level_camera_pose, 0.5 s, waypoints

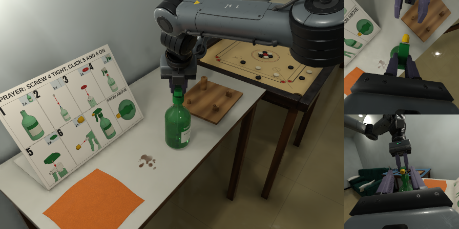R 23 471 830, -2 -29 -96, -100 0 2, 45. L 20 474 718, 1 93 38, 100 0 -3, 23. Base. Camera 705, 0 63 78, 100 0 0
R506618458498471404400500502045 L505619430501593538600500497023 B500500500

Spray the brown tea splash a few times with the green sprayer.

R506618458498473404400500503045 L505618429501593538600500497000
